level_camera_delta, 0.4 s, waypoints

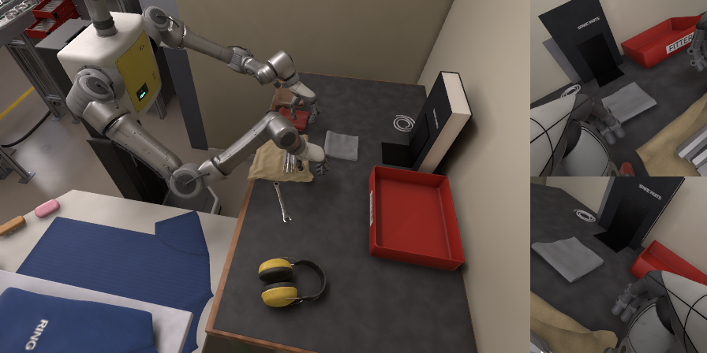R 152 833 703, -2 99 12, 100 2 -1, 45, tips 14 20 134, 25 82 135, 6 81 135, -11 83 131. L 145 822 952, -5 98 -19, -97 0 24, 50, tips 13 -18 134, 25 -83 135, 6 -83 135, -11 -85 131. Base. Camera 1820, -1 78 62, 100 1 0

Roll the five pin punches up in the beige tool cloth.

R512513518499499502501t500499500i500500500m500499500r500500500 L501500507499501501500t500500500i500501500m500500500r500500500 B500500500
